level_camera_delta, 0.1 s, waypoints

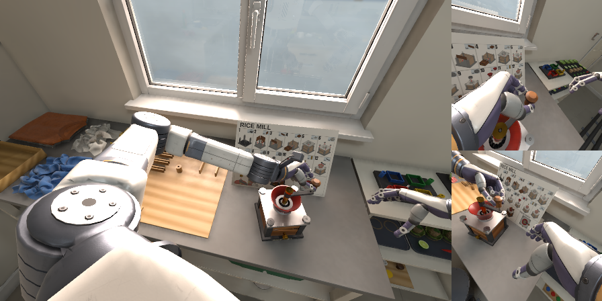R 468 531 278, -43 90 -7, -17 0 99, 88, tips 15 -4 125, 21 98 125, 4 98 125, -13 99 122, -28 99 105. L 291 528 388, 72 61 -34, -40 -3 -92, 7, tips 16 -31 124, 16 -60 125, 6 -45 62, -10 -43 56, -22 -42 51. Base. Camera 754, 0 69 72, 100 0 0

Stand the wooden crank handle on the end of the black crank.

R500500500500500501499t500500500i500500500m500500500r500500500l500500500 L500510499500500500493t502482494i502516494m500500500r500501500l501502501 B500500500
